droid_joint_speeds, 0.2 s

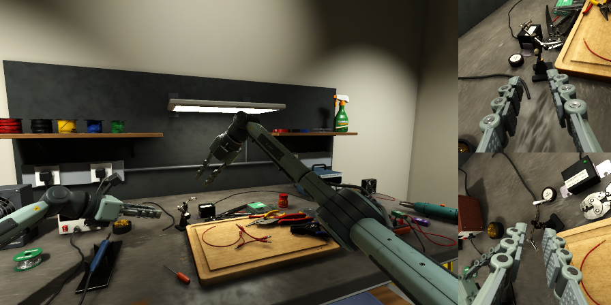R joints 90 22 -44 50 -110 84 57, 815 -164 182, 51 41 -75, -40 -66 -63, 22. L joints 77 26 -61 61 -73 47 -42, 805 5 90, 46 -80 -39, -87 -50 0, 33. Torso joints 269. Camera 155 -30 343, 94 -32 -11, -32 -95 0

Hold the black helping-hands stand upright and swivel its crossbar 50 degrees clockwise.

[-0.04, -0.06, -0.02, -0.08, -0.02, -0.09, -0.04, 0.81, -0.02, -0.21, 0.01, -0.25, 0.03, 0.00, -0.17, 0.72, 0.000]
